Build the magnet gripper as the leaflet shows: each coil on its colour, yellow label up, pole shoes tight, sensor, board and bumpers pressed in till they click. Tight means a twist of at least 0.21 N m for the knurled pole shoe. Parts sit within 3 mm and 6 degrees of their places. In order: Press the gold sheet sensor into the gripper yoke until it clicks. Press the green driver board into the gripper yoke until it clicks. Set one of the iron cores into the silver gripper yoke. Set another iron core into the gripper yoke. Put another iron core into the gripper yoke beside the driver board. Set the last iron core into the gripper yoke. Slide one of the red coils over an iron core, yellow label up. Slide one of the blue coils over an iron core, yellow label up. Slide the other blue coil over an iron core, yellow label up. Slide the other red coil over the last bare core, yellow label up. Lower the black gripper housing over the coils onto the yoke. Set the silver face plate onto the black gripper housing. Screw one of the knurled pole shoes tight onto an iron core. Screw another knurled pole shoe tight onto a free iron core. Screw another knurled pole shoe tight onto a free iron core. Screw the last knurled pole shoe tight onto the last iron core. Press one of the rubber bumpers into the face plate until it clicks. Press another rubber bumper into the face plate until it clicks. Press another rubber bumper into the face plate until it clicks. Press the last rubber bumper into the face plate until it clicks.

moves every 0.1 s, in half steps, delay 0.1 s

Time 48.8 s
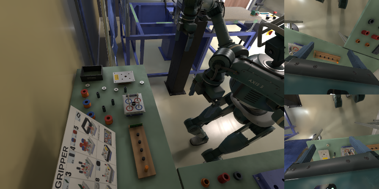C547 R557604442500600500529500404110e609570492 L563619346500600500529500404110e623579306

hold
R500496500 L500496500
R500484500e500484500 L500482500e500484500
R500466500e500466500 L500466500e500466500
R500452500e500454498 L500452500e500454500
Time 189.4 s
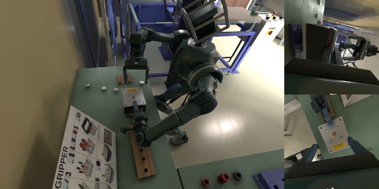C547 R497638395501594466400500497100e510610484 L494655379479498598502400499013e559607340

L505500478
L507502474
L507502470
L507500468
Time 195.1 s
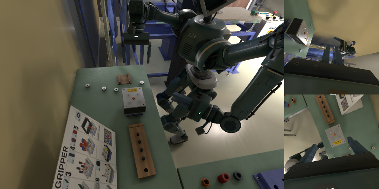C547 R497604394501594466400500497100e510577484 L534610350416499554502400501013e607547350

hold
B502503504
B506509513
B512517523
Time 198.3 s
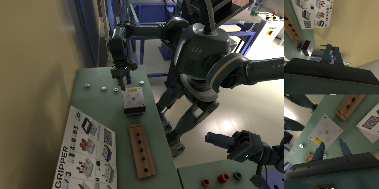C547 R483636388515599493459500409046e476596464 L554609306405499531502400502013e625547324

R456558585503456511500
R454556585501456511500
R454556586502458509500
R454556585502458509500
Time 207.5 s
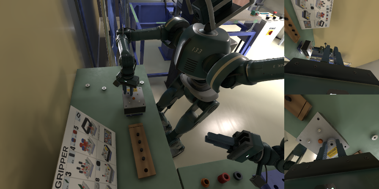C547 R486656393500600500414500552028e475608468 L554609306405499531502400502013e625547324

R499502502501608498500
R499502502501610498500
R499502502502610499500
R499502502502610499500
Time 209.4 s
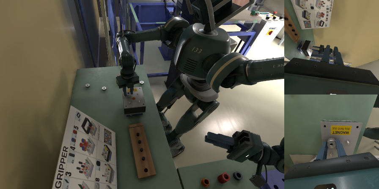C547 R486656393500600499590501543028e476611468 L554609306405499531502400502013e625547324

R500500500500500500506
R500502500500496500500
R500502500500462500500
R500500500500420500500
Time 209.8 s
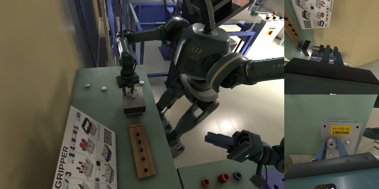C547 R486657393500600499590501544034e476611468 L554609306405499531502400502013e625547324

R500498500500394500500
R500500500500388500500
R500500500498388499500
R500500500498386499500
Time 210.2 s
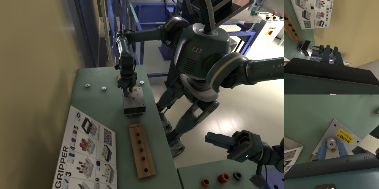C547 R486657393500600500544500590034e476610468 L554609306405499531502400502013e625547324

R500500500498388501500
R500500500498388501500
R500500500498386501500
R500500500500388500500
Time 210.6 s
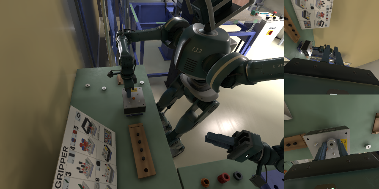C547 R486657393500600500456500590034e475609468 L554609306405499531502400502013e625547324

R500500500500388500500
R500500500498388499500
R500500500498386501500
R500500500498386501500
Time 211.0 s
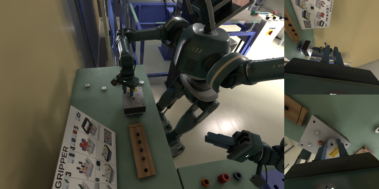C547 R486657393501600500405501530034e475608468 L554609306405499531502400502013e625547324

R500500500500386500500
R500500500500388500500
R500500500498388499500
R502500501498386499500
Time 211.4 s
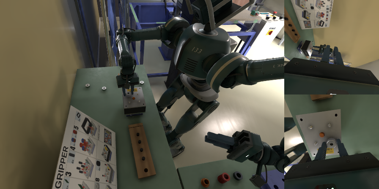C547 R486657393500600501408500461034e475607468 L554609306405499531502400502013e625547324

R500500500498388499500
R500500500498388499500
R500500500499388502500
R500500500499388502500
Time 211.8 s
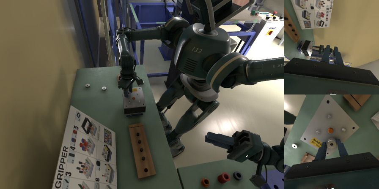C547 R486657393500600500475500403034e475607468 L554609306405499531502400502013e625547324

R500500500498388499500
R500500500498388499500
R500500500498386499500e499492502
R500500500499388502500
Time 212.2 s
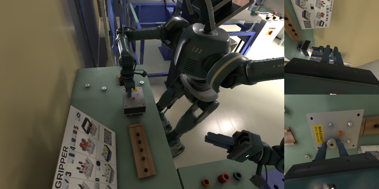C547 R486657393500600500552500415034e475606468 L554609306405499531502400502013e625547324

R498500499499388502500
R500500500500394500466
R500500500500458500500
R500500500500544500500
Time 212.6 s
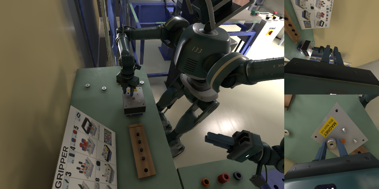C547 R486657393500600500595500468033e475605468 L554609306405499531502400502013e625546324

R500500500500598500500
R500500500500612500500
R500500500502614499500
R500500500502614499500
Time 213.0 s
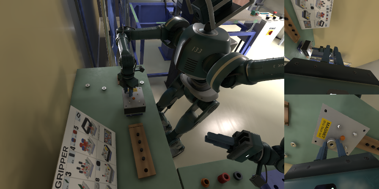C547 R486657393499600500559500419028e475606468 L554609306405499531502400502013e625546324

R500500500502612501500
R500500500502614501500
R499500502502614501500
R499500502502612499500
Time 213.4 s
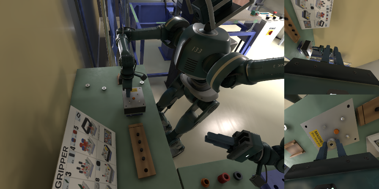C547 R486657393500600500482500402028e475606468 L554609306405499531502400502013e625546324

R499500502502614499500
R499502502502612499500
R499502502502612499500
R499502502502612499500
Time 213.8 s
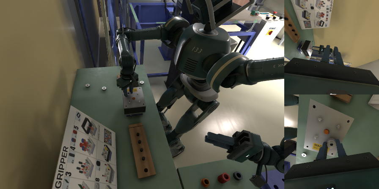C547 R486657392500600500417500444028e475607468 L554609306405499531502400502013e625546324

R499502502502614499500
R501502502502614499500
R501502502502614499500
R501502502502612499500
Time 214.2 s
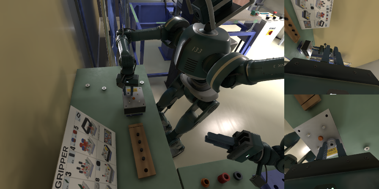C547 R486657392500600499401500513028e475608468 L554609306405499531502400502013e625546324

R501502502502612499500
R501502502502612499500
R501502502502612499500e499500502
R501502502502614499500
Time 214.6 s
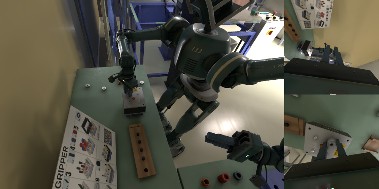C547 R486657392500600500449500586028e476609468 L554609306405499531502400502013e625547324

R502502501502614499500
R502502501502614499500
R502502501502614499500
R502502501501612498500
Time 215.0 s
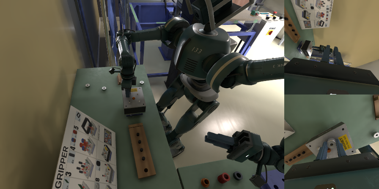C547 R486657393500600499527501596028e476610468 L554609306405499531502400502013e625547324

R502502501501614498500
R502502501502610499500
R502502501502578499500
hold
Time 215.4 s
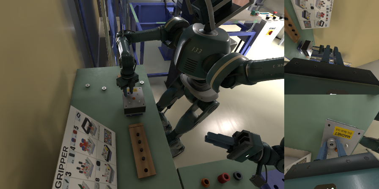C547 R486657393499600500587501549028e476611468 L554609306405499531502400502013e625547324

R500502500501508498500
hold
hold
R500502500500454500510
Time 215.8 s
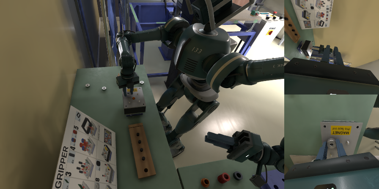C547 R486657393499600500590501543028e476611468 L554609306405499531502400502013e625547324

R500502500500408500506
R500500500498386499500
R500498500498388499500
R500498500500386500500
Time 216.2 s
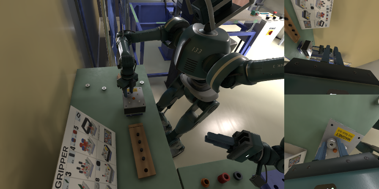C547 R486657393500600499549501587034e476610468 L554609306405499531502400502013e625547324

R500500500500386500500
R500500500498388499500
R500500500498388499500
R500500500498388501500
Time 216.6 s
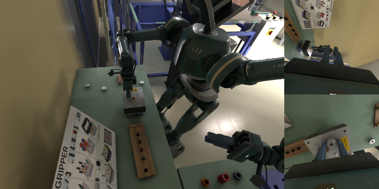C547 R486657393501600500472500596034e476609468 L554609306405499531502400502013e625547324

R500500500498386501500
R500500500500386500500
R500500500500388500500
R500500500498386499500
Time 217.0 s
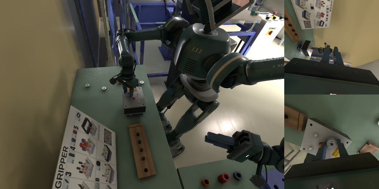C547 R486657393500600500416500554034e475609468 L554609306405499531502400502013e625547324

R500500500498388499500
R500500500498388499500
R500500500498386501500
R500500500498386501500
